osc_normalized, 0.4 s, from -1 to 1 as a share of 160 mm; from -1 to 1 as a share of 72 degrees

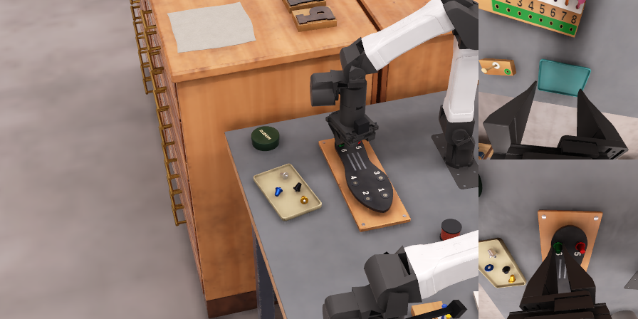R 328 -375 832, 0 0 -100, -96 -29 0, 16. L 396 295 889, 1 -4 -100, -4 100 -4, 75. Camera 725 1032 2048, -8 -75 -66, -99 16 -6

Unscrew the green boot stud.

[-0.016, -0.007, 0.002, 0.001, 0.001, -0.079, 0.29, 0.000, 0.000, 0.000, 0.000, 0.000, 0.000, -1.00]
